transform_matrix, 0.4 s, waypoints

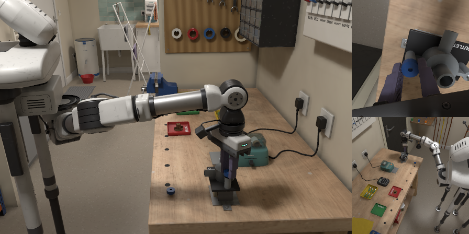R 716 -396 118, 0 0 -100, -30 95 0, 24. Base. Camera 424 -1111 597, 18 91 -38, 98 -20 -1
matrix: -0.955 -0.297 0.004 0.716 -0.297 0.955 0.002 -0.396 -0.004 0.001 -1.000 0.118; gripper: 0.024
base: 0.000 0.000 0.000

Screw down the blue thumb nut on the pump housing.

matrix: -0.960 -0.280 0.003 0.716 -0.280 0.960 -0.002 -0.396 -0.003 -0.003 -1.000 0.118; gripper: 0.039
